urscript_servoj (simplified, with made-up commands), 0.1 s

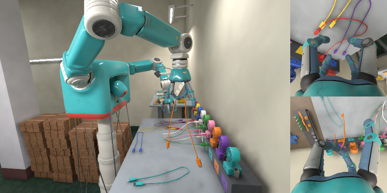R joints 114 61 -106 98 118 -75 8, 468 -233 331, -1 0 -100, 74 67 -1, 0, tips 0 -3 109, 75 0 122, 0 4 109, -75 0 122. L joints 86 65 -106 120 74 -63 76, 397 287 123, 11 11 -99, -99 1 -11, 60, tips 0 37 123, 36 0 123, 0 -37 124, -36 0 123. Torso joints 517. Base. Camera 466 -827 465, -22 96 -19, 97 22 -5
right: servoj([1.9883, 1.0602, -1.8486, 1.7040, 2.0654, -1.3147, 0.1331])
right: rq_move(255)
right: set_thumb([0.000, -0.003, 0.109])
right: set_index([0.075, 0.000, 0.122])
right: set_middle([0.000, 0.004, 0.109])
right: set_ring([-0.075, 0.000, 0.122])
left: servoj([1.4959, 1.1336, -1.8511, 2.0942, 1.2835, -1.0926, 1.3321])
left: rq_move(134)
left: set_thumb([0.000, 0.037, 0.123])
left: set_index([0.036, 0.000, 0.123])
left: set_middle([0.000, -0.037, 0.124])
left: set_ring([-0.036, 0.000, 0.123])
set_torso([0.517])
set_base([0.000, 0.000, 0.0000])

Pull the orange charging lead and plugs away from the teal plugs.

right: servoj([2.0016, 1.0616, -1.8360, 1.6966, 2.0787, -1.3401, 0.1326])
right: set_thumb([0.000, 0.016, 0.087])
right: set_middle([0.000, -0.024, 0.073])
right: set_ring([-0.076, 0.000, 0.121])
left: rq_move(133)
left: set_middle([0.000, -0.036, 0.123])
